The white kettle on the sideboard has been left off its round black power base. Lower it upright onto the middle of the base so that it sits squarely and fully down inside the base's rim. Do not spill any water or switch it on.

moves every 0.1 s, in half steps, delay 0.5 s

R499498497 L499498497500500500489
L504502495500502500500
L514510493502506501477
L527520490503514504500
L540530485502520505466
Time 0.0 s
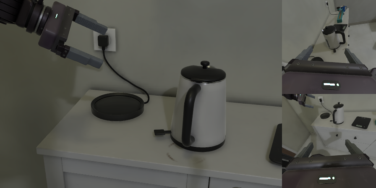C524 R536549307479549585598510519110e510497187 L480549426587545519500538407110e422445420

L550540482504526506500
L558550479505530509481
L564554477505532509500
L566554476503534508500
L564554477502534510500
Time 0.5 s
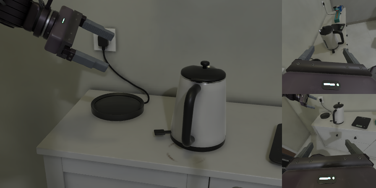C524 R536549307479549585598510519110e510497187 L486554424588547511491539408084e423448420

L561554478504534511500
L555550477505530509500
L547544480504526506497
L534536483504520506500
L522528486503512504500
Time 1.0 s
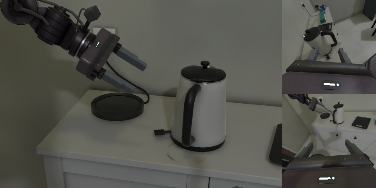C524 R536549307479549585598510519110e510497187 L506570418582554483457540419065e427459422

L512516493
hold
L499498497
hold
hold
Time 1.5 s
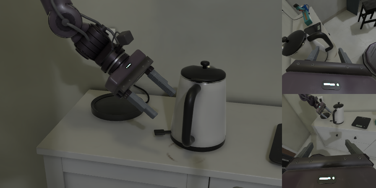C524 R536549307479549585598510519110e509497187 L516580414575558470441540430062e433470422

hold
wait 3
L497496496
hold
hold
L499500497500500500497
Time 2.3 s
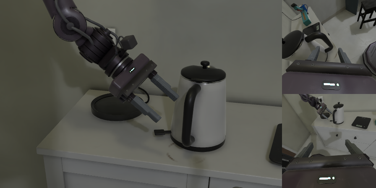C524 R536549307479549585598510519110e509497187 L516581414575558470441540430062e433471422

L507504494
L516512490
L528520487
R499500497 L537528482500500500497
L540530481
L540528481
L529522485
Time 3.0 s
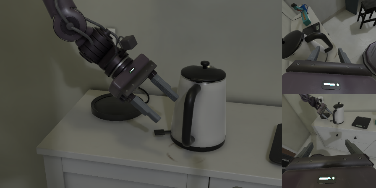C524 R536549307479549585598510519110e509497187 L518582413575558470441540430061e434472422

L521516488502500501497
L515512492
L512508493500500500497
L506504496
L502500496500500500497
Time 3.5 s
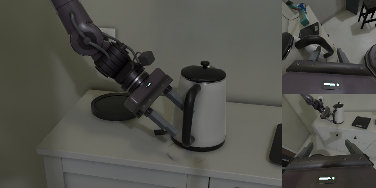C524 R536549307479549585598510519110e509497187 L528591408575558469441539430056e440482420

hold
L498498499500500500497
L498498499
L499498497500500500497
hold
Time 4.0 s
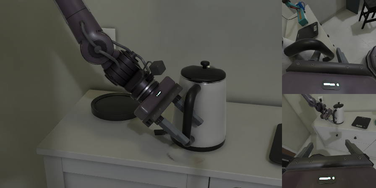C524 R536549307479549585598510519110e509497187 L531593407575559470441539430047e442485419

L499498497500500500497
hold
L497498496500500500497
L497496496
L498484499503500499497
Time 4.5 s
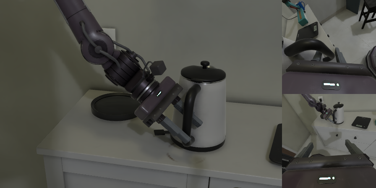C524 R536549307479549585598510519110e509497187 L531593407575559470441539430041e442485419

L497468501
L497446507
L489436510
L481444513
L481460513
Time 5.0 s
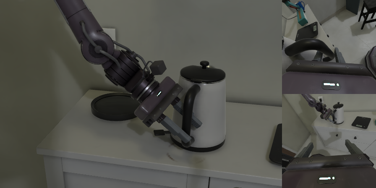C524 R536549307479549585598510519110e509497187 L531593407574559469440538429037e442484420

L489478508
L496490503
hold
hold
L496492503509498495500
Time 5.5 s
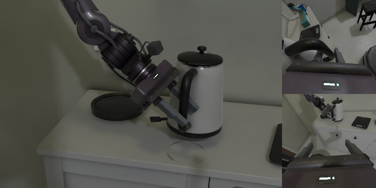C524 R536549307479549585598510519110e509497187 L528582409574559468440537429037e436474422

L494490508509494495500
L491490515508488497500
L488490521506484496500
L486488526506480496500
L486488531506476496500
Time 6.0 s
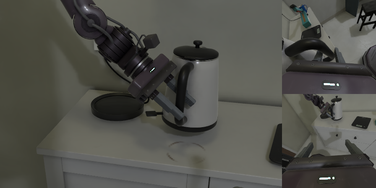C524 R536549307479549585598510519110e509497187 L527580410574559468440537429037e436473422

L481488535508472497500
L479486541508470497500
L476486546506466496500
L477488544506466496500
L474490545505466498500
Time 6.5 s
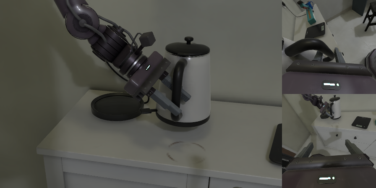C524 R536549307479549585598510519110e509497187 L525579416579559480452538421037e433471422

L475488548507466499500
L474490545507466499500
L475490544507466499500
L473492545507466499500
L472492546507466499500
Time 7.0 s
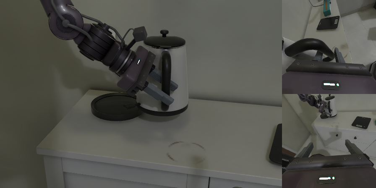C524 R536549307479549585598510519110e509497187 L519578428582558505479538410037e431468422

L473494545506466501500
L474494541506468501500
L472498540506474501500
L472502542505480503500
L476510537
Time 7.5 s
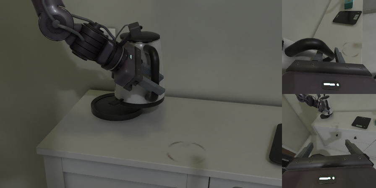C524 R536549307479549585598510519110e509497187 L513577441576557531510538408037e430468422

L479516530507496503500
L486518516
L493512506
L496504498
L495496497508500506500
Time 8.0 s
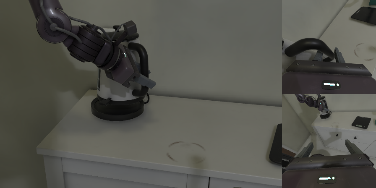C524 R536549307479549585598510519110e509497187 L506579454567556549533536413037e431470422

L495494496507500508500
hold
L498492499506500505500
hold
L498494499506500505500
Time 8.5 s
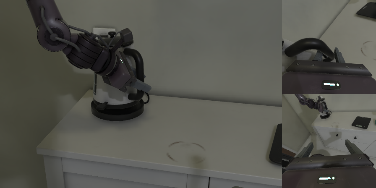C524 R536549307479549585598510519110e509497187 L504584457566556549533537413037e432473421

L500500500
L502506501
L502510501505500503500
L500510500e512518499
L498510499505500503500e512516499
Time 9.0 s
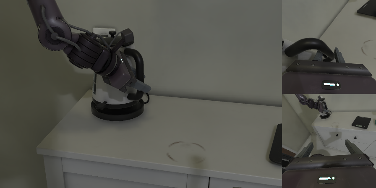C524 R536549307479549585598510519110e509497187 L504584457565557550533538413037e432473421

L498508499e510514498
hold
L495496496505500504497
hold
hold
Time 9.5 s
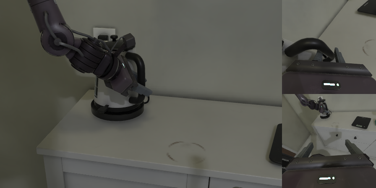C524 R536549307479549585598510519110e509497187 L505588458566557549533537413037e434477421

hold
hold
hold
hold
L498498499498500499519
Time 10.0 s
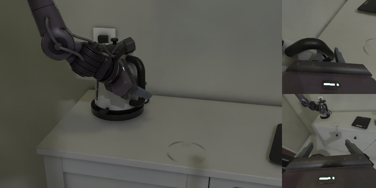C524 R536549307479549585598510519110e509497187 L505589458566557550533538413037e434478421

hold
hold
hold
hold
hold
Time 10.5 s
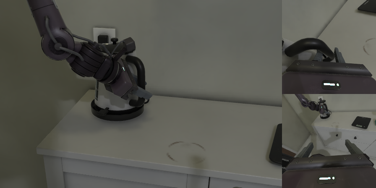C524 R536549307479549585598510519110e509497187 L505589458566557549533536413036e434478421

L494496493
L486488487
L473476478
L461466471
L456456457500500500512
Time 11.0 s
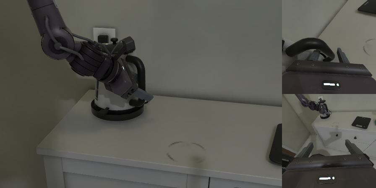C524 R536549307479549585598510519110e509497187 L505589458566557549533537413056e434478421

L456450442
L462450436501500498526
L469456439
L479466450500500500513
L485476462
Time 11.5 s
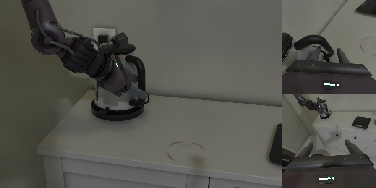C524 R536549307479549585598510519110e509497187 L497582451566557549533537413056e430470422

L490486478
L496494489
hold
hold
hold
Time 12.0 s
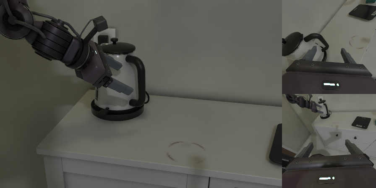C524 R536549307479549585598510519110e510497187 L490572438566557549533537413083e427461422

hold
hold
hold
hold
hold
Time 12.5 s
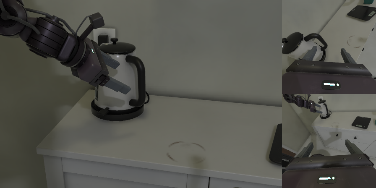C524 R536549307479549585598510519110e510497187 L490571436566557549533537413083e427461422

hold
hold
hold
hold
hold
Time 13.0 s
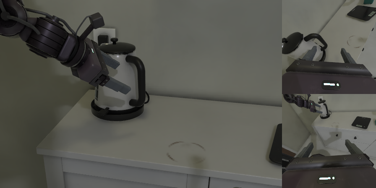C524 R536549307479549585598510519110e510497187 L490571436566557549533537413083e427461422

done
